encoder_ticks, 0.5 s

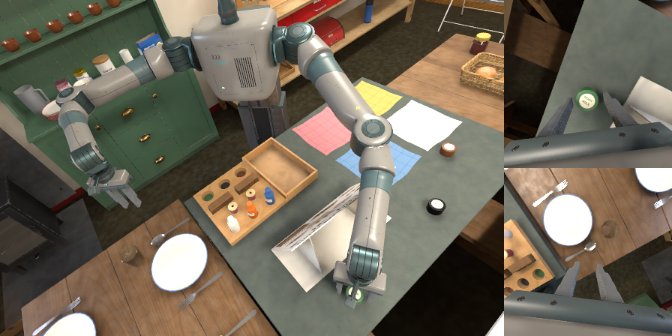R joints 87 55 -90 102 -93 88 -144, 604 -345 218, 1 0 -100, 19 -98 0, 41. L joints 72 36 -89 45 87 -73 0, 745 448 36, 0 0 -100, -15 -99 0, 74. Torso joints 792. Base. Camera 1026 367 985, -60 -28 -75, -21 96 -19
3035,2670,1028,3207,992,3047,414,41,2871,2461,1037,2558,3034,1216,2050,74,792,0,0,2048

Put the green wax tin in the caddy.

3035,2670,1028,3207,992,3047,414,41,2870,2458,1038,2551,3035,1215,2045,63,792,0,0,2048
